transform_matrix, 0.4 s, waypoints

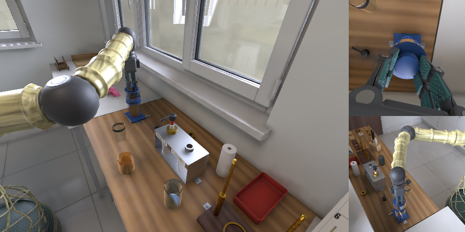R 822 -318 202, 1 -1 -100, 53 85 0, 41. Camera 298 -979 572, 67 48 -56, 61 -79 4
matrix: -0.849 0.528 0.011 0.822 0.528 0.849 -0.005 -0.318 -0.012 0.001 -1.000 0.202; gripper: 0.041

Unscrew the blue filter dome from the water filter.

matrix: -0.994 -0.112 0.008 0.822 -0.112 0.994 -0.012 -0.316 -0.007 -0.012 -1.000 0.202; gripper: 0.066
